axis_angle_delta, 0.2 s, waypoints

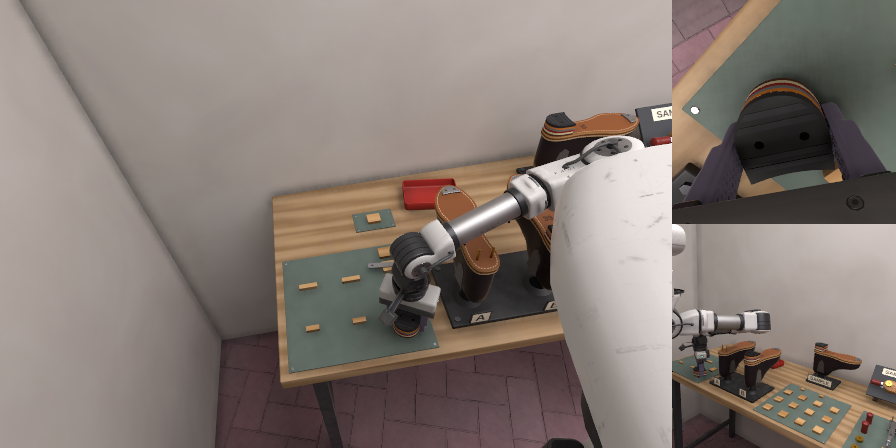R 491 260 24, 1 0 -100, 32 95 0, 57. Base. Camera 27 314 814, 69 11 -72, 7 -99 -9

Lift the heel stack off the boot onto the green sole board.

position: 0.0 0.0 -0.2; rotation: -0.06 0.20 0.98 0.1; gripper: 6.8
base: 0.0 0.0 0.0
